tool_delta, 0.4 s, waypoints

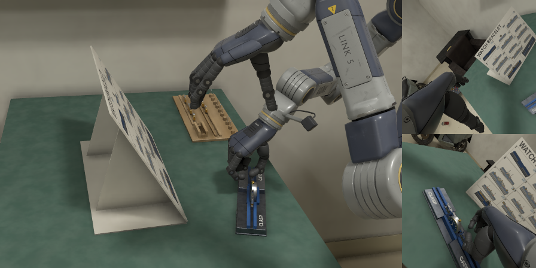R 124 637 1080, -2 100 3, -90 0 -43, 2, tips 17 34 106, 18 60 107, 6 43 74, -10 40 66, -21 39 60. L 65 334 810, 0 100 0, 99 0 -16, 96, tips 15 12 123, 21 -106 124, 4 -106 125, -13 -107 122, -28 -104 102. Base. Camera 676, 1 44 90, 100 -3 0

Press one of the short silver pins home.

R501499508500500500501t501499501i500500500m500500500r500500500l501500500 L500500500 B500500500
